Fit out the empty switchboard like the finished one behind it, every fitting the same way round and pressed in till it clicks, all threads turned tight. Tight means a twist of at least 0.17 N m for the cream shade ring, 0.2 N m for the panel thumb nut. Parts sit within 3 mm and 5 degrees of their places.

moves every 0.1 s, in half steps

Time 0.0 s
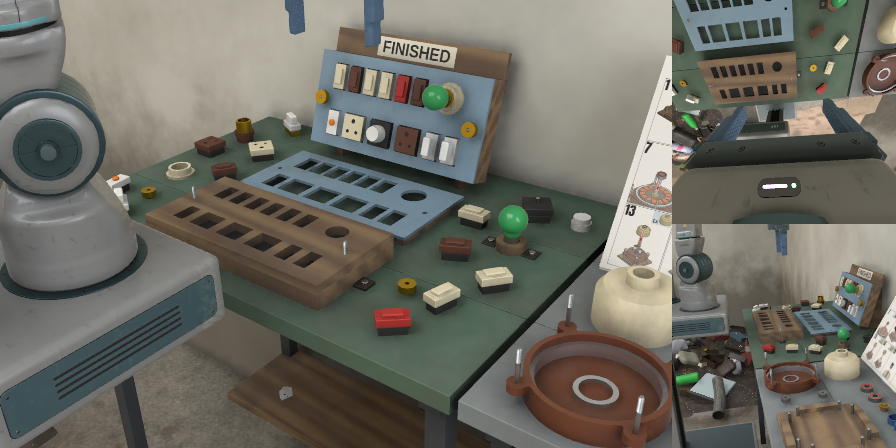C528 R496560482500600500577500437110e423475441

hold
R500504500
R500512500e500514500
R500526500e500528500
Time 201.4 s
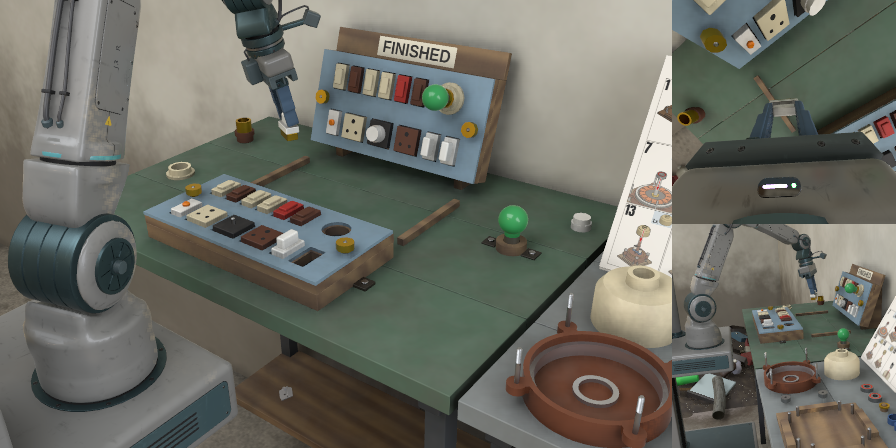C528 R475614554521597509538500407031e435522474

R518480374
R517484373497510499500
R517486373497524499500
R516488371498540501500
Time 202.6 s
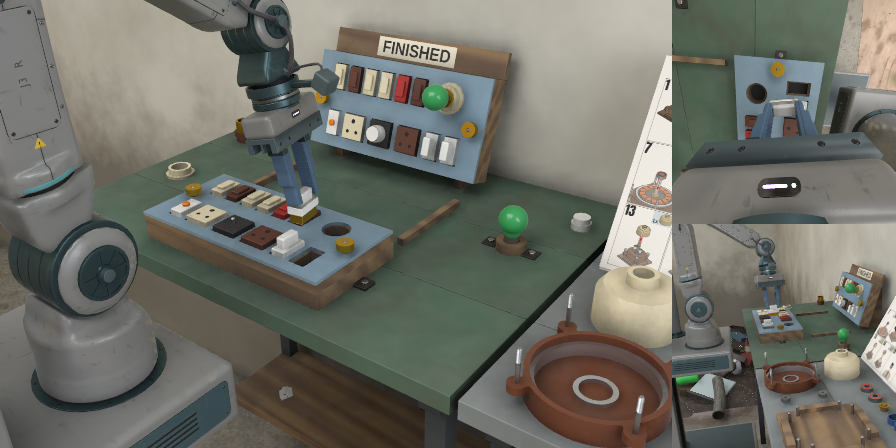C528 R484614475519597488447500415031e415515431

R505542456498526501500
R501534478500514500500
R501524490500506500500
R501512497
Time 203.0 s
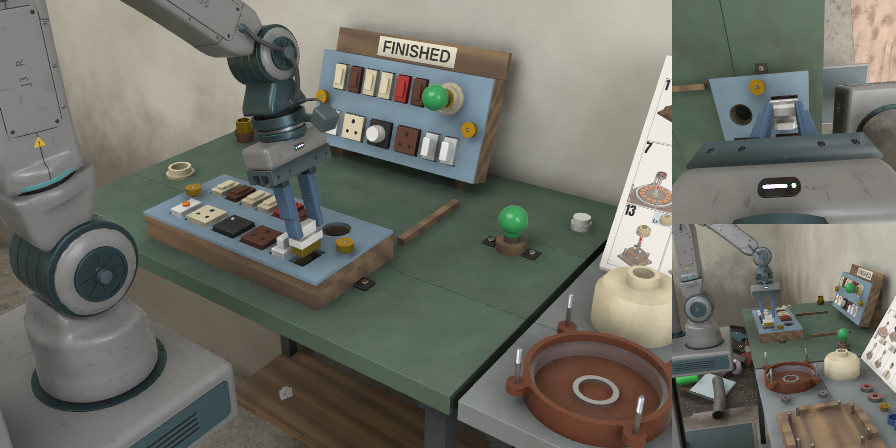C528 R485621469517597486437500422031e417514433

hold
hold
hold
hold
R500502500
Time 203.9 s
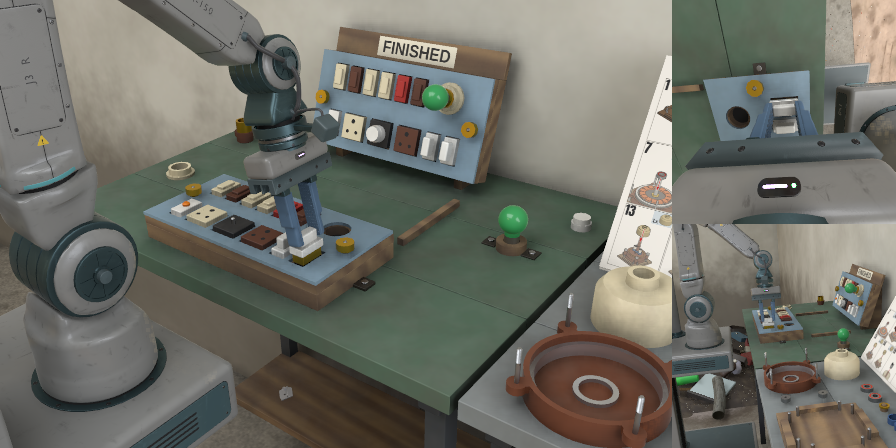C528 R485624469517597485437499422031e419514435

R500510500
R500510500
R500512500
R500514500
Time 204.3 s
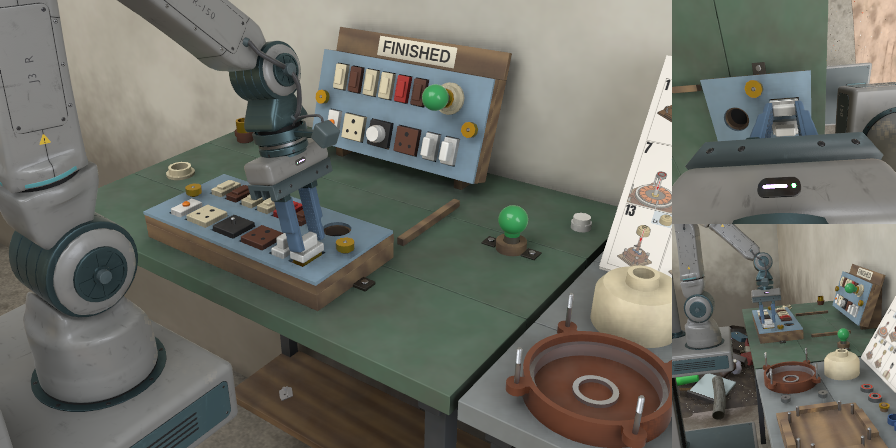C528 R485626469517597486437500422031e420514436

R500514500
R500514500
R498518501
R500520500
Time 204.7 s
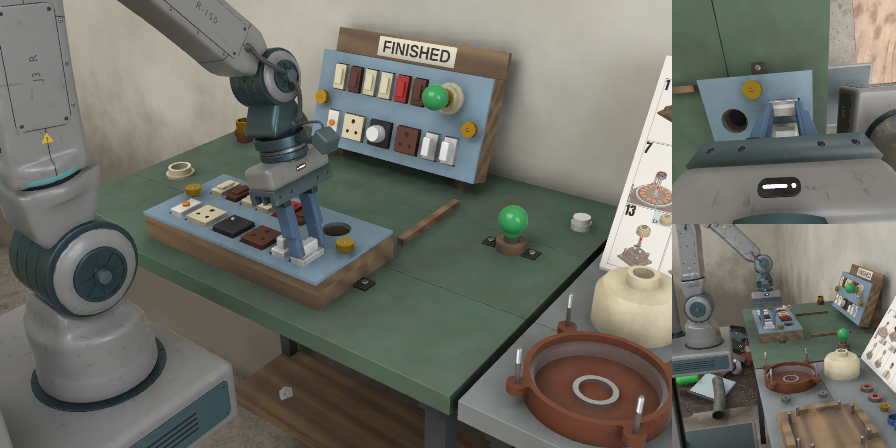C528 R485628469517597485437500422031e421514437

R499518498
R499524498
R499528498
R499534498
R501500502500500500500
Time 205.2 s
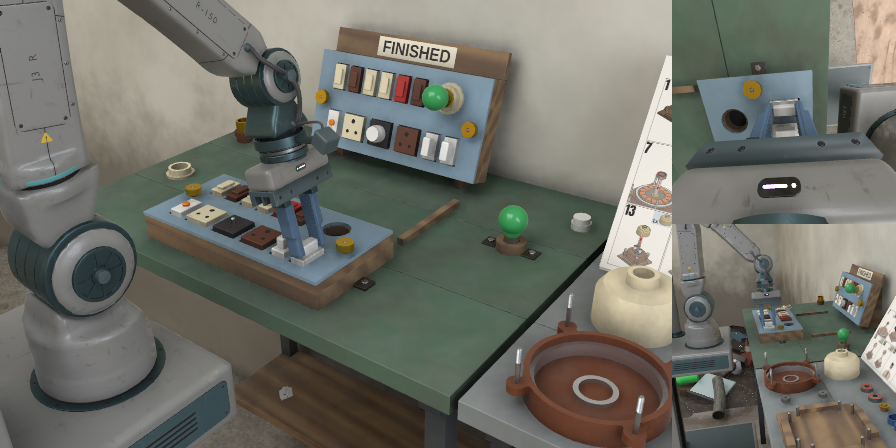C528 R485628469518597486437500422031e421514438

R500500500
hold
hold
hold
hold
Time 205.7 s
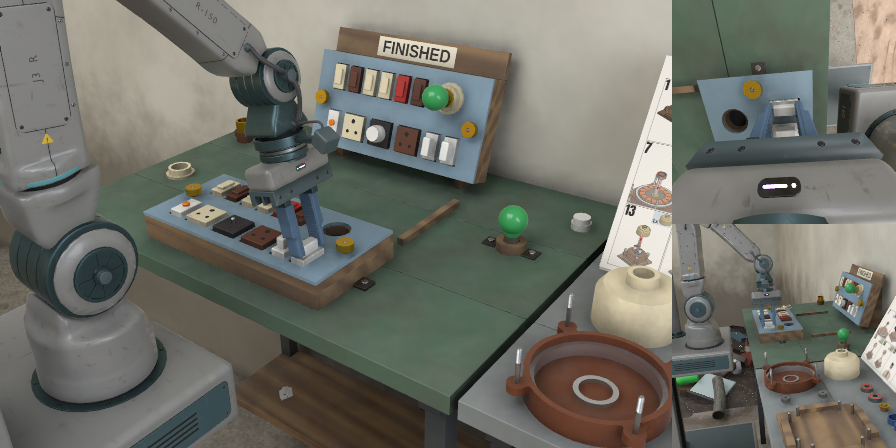C528 R485628469518597485437500422031e421514437

R498500501
R498498501
hold
hold
R500500500
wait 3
R500500500500500500513
hold
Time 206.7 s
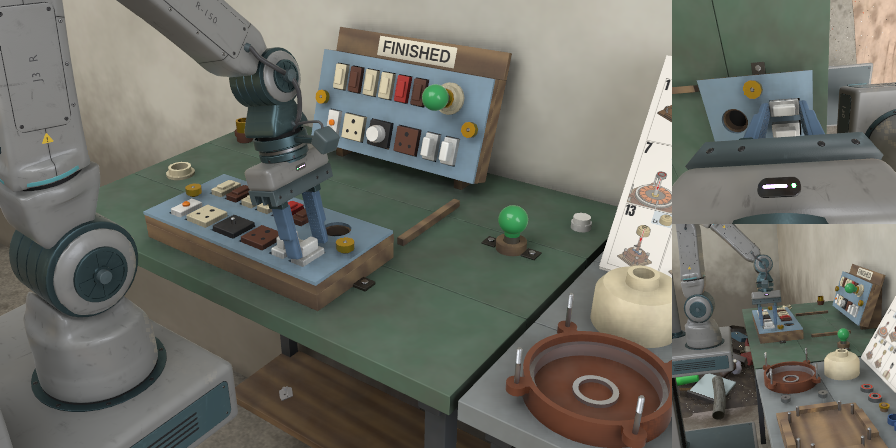C528 R485628469518597485437500422044e421514437

hold
hold
R500492500
R504474502
R520458507
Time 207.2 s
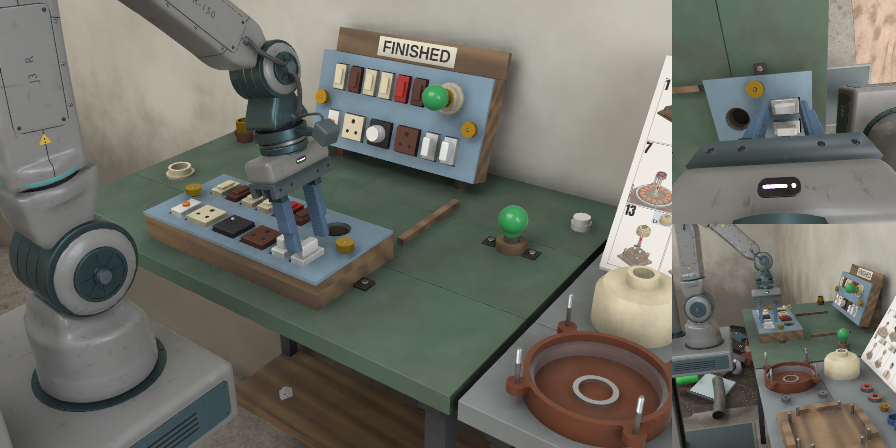C528 R485626469518597485437500422044e420514436

R556454517
R589460527
R612472535
R621484539
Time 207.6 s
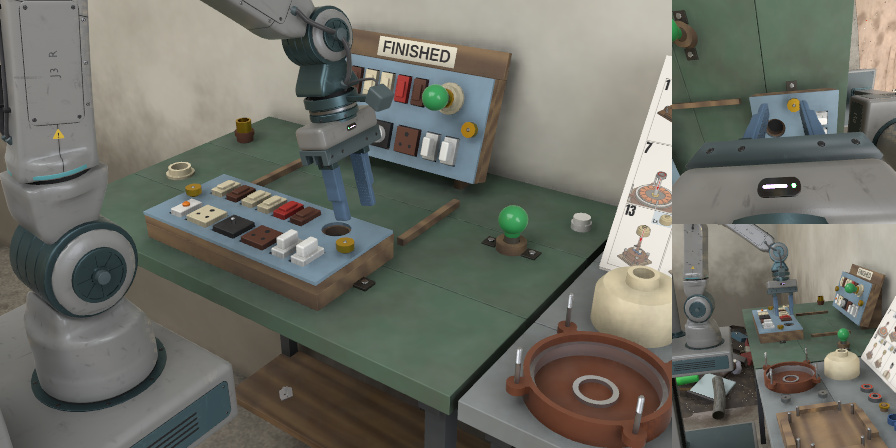C528 R505617476517597486437500422044e427515443

R626492539
R626498539500496500500
R624502540503488501500
R625506541504482502500
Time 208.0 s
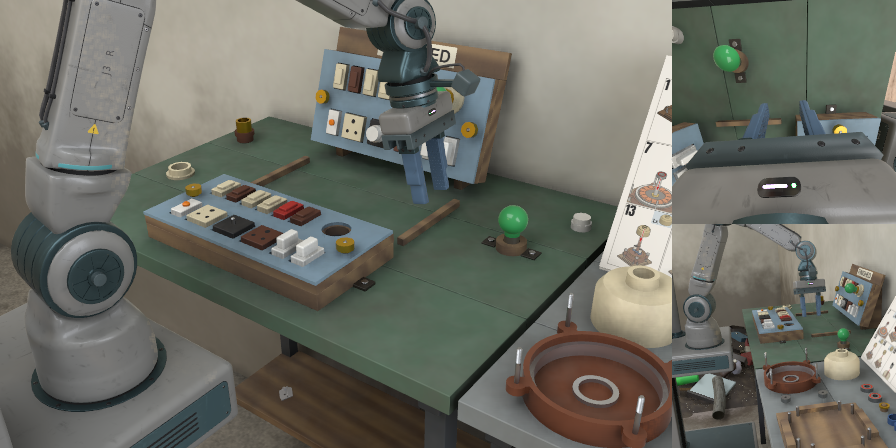C528 R531616484517598487441499419044e446520458

R625510541505476504500
R623514542504470507500
R622516541505468509500
R621520542505468509500
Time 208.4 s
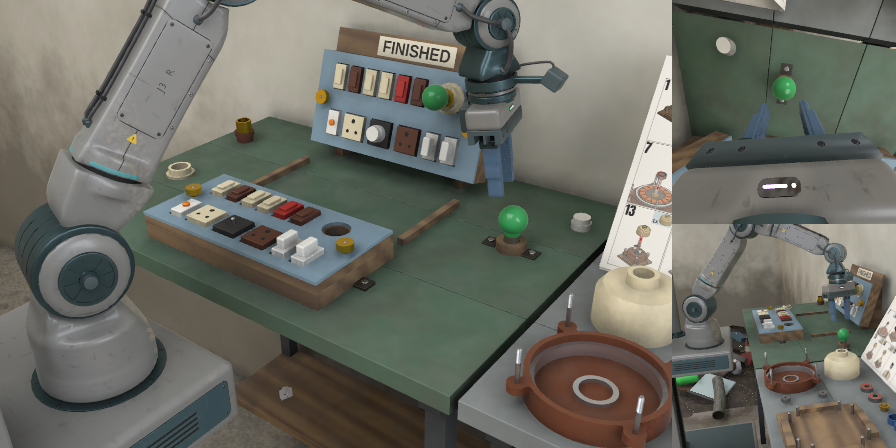C528 R557619493512599493459499409044e468533466

R621526542505468509500
R615530540504470507500
R603536535503474505500
R586536529502480503500
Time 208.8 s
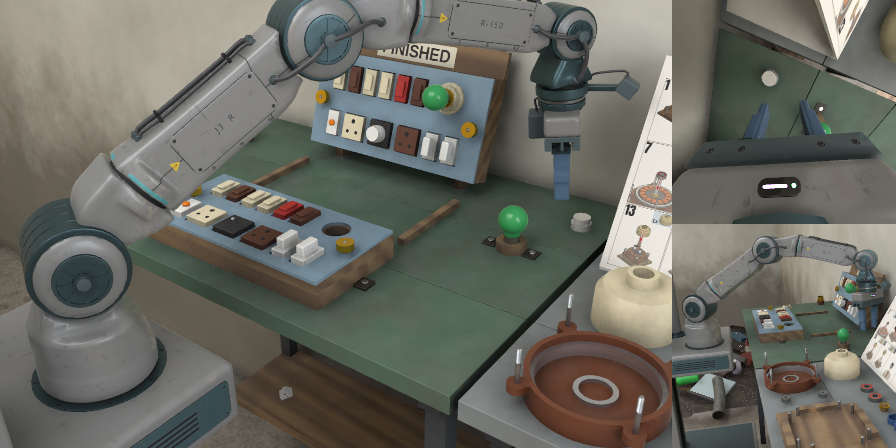C528 R580625501508600498478500402044e491556471

R565538521502486503500
R542534513503490501500
R522526506
R509514504500498500500
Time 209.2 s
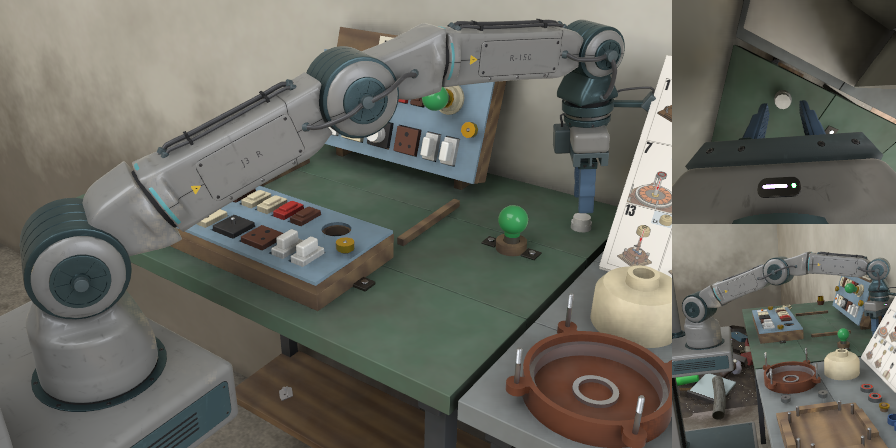C528 R587632503506600499484500401044e501574472

R504508502500500500500
R501504502
hold
R500500500
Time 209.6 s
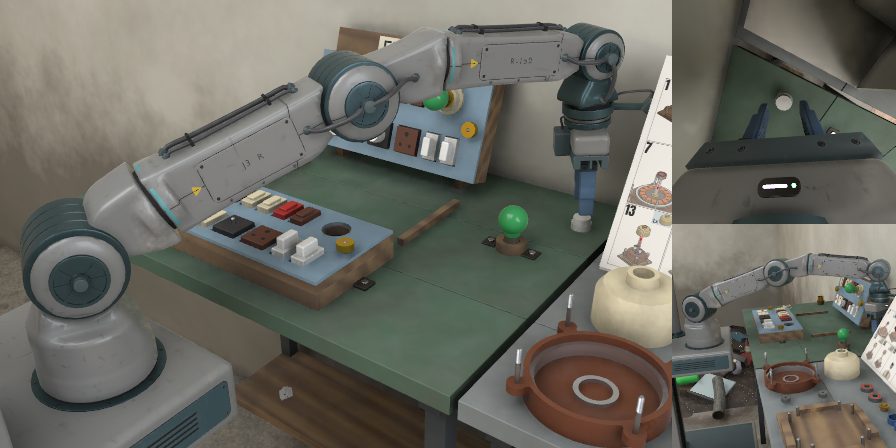C528 R588633503506600499484500401044e502576472

hold
hold
R500508500500500500497
R501518502
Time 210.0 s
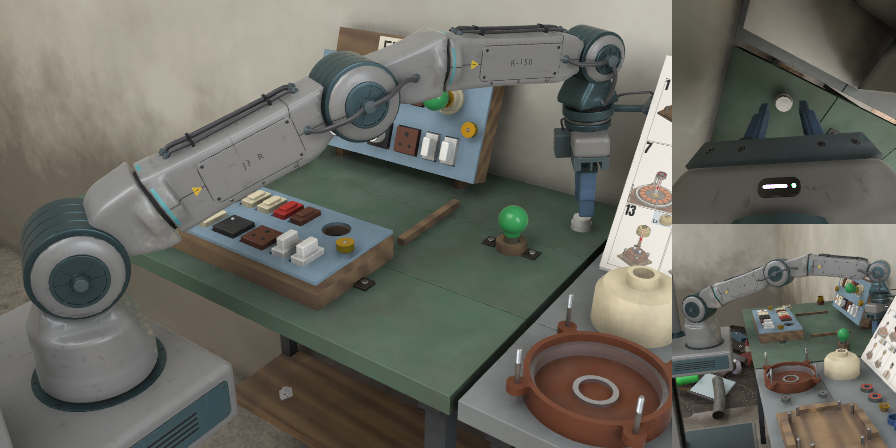C528 R588634503506600499484501401041e502576472

R501526502
R500526500
R500522500
R500514500
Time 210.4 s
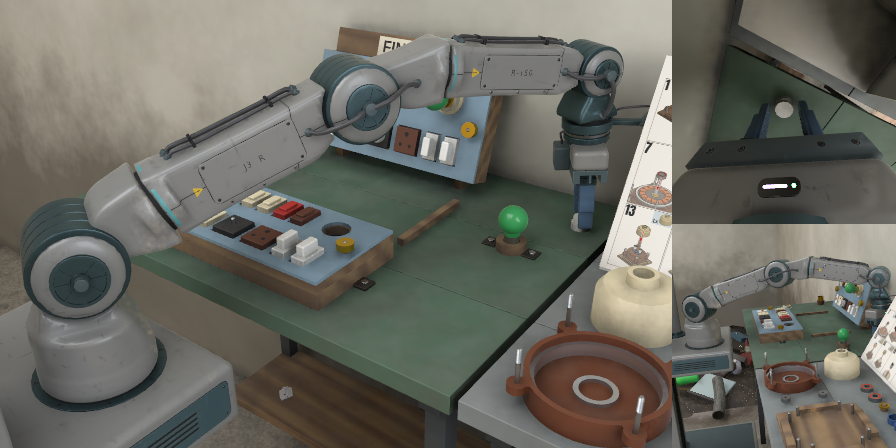C528 R588639503506600499484500401041e502576472

hold
hold
hold
R500500500500500500472
hold
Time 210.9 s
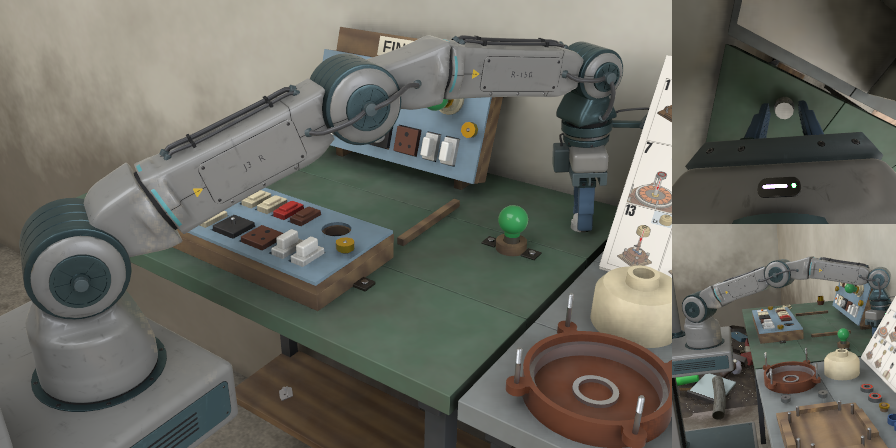C528 R588639503506600499484500401035e502577472

hold
hold
hold
hold
R489484501
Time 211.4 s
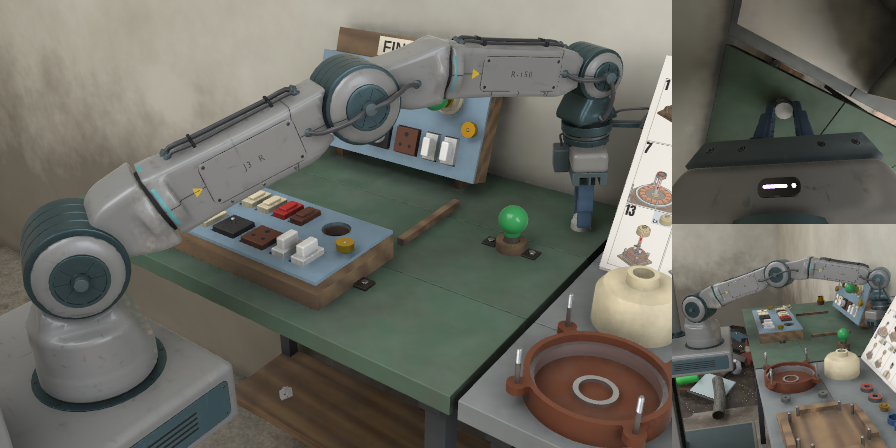C528 R588639503506600499484500401024e502577472

R472466504
R441454506
R410460508
R387464507
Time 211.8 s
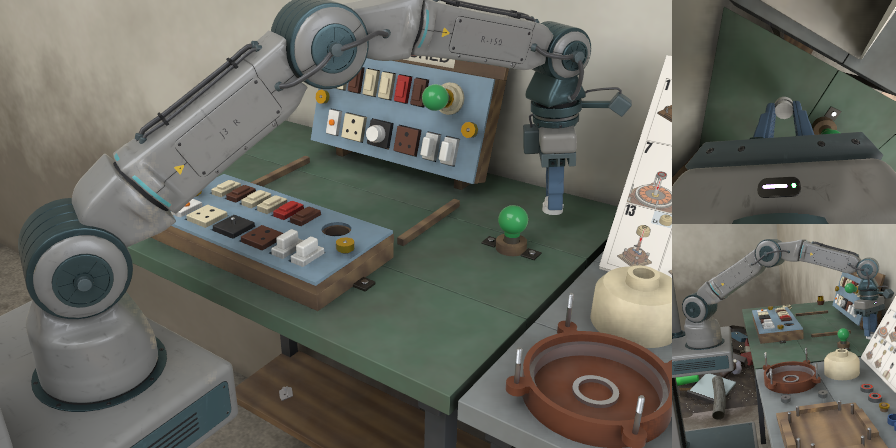C528 R573631505507600500484501401024e492558472

R372468506
R368472502
R364476500
R365478497
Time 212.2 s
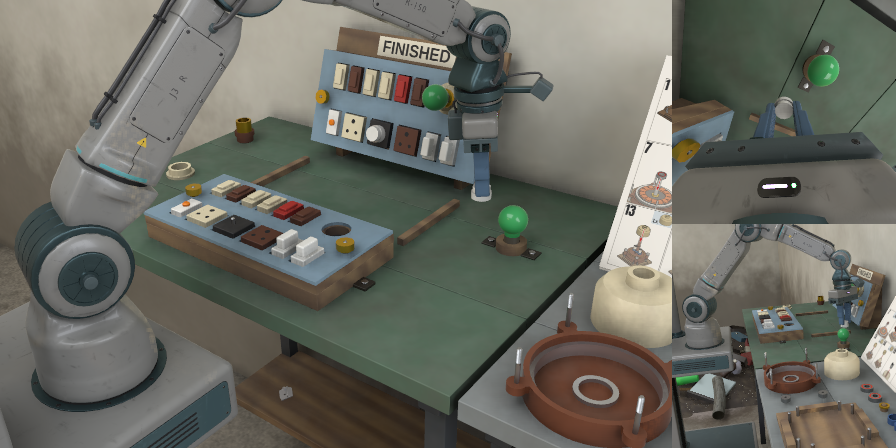C528 R549626505507600499484501401024e471536469

R364480495
R364482492
R366484491
R366486487
